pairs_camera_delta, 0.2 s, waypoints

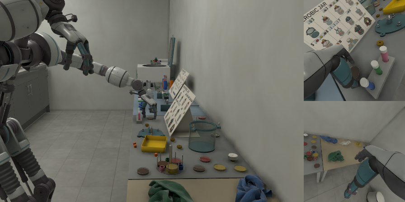R -279 -125 992, -2 97 24, 76 17 -62, 119, tips 21 -14 152, 30 130 154, 6 130 155. L -16 114 2010, -1 97 24, -89 -11 44, 43, tips 22 -14 153, 22 -101 155, 9 -54 93. Base. Camera 1417, 1 -97 -24

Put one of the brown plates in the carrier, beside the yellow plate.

R: position x=+0 y=-1 z=+0 thumb thumb_x=+0 thumb_y=+0 thumb_z=+0 index index_x=+0 index_y=+0 index_z=+0 middle middle_x=+0 middle_y=+0 middle_z=+0 | L: position x=+0 y=+6 z=+2 rotation rx=+0.1 ry=+0.0 rz=-0.1 grip=+1 thumb thumb_x=+0 thumb_y=+0 thumb_z=+0 index index_x=+0 index_y=+0 index_z=+0 middle middle_x=+0 middle_y=+0 middle_z=+0 | base forward=+0 left=+0 turn_left=+0.0
